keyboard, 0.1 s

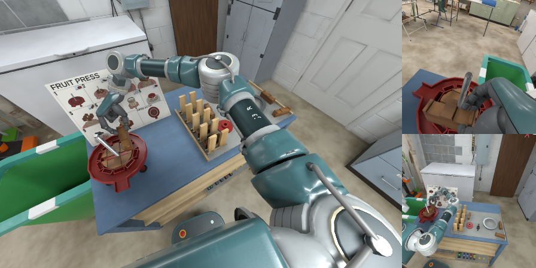R -304 406 303, 18 92 -34, -89 1 -45, 20, tips 15 28 124, 23 64 125, 6 63 125, -10 43 56, -22 41 51. Base. Head -18 55. Camera 587, 0 82 57, 100 0 0

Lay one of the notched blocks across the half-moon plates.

> a4 f15 x15
